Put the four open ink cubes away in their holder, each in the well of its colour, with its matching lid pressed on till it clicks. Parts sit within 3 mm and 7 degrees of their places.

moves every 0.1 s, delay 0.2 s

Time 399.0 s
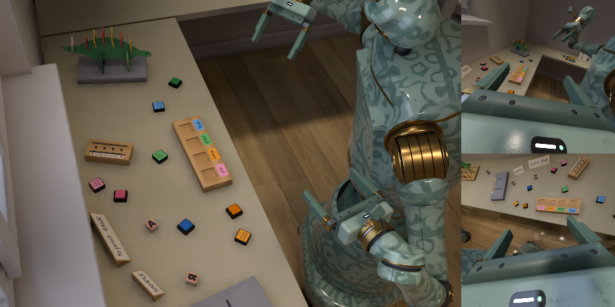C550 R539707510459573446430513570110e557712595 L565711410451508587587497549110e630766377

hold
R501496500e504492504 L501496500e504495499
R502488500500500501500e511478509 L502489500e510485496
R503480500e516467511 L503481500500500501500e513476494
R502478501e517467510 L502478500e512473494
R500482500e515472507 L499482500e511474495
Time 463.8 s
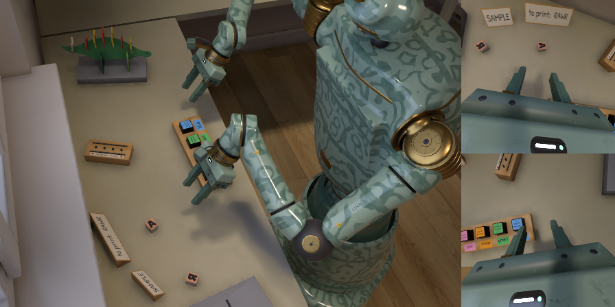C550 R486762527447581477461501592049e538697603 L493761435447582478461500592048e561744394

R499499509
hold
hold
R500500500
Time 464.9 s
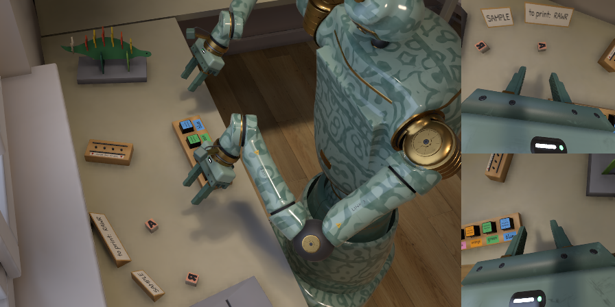C550 R485761535446581477461500592049e549698607 L493761435447582478461500592048e561744394

hold
R500499500
done
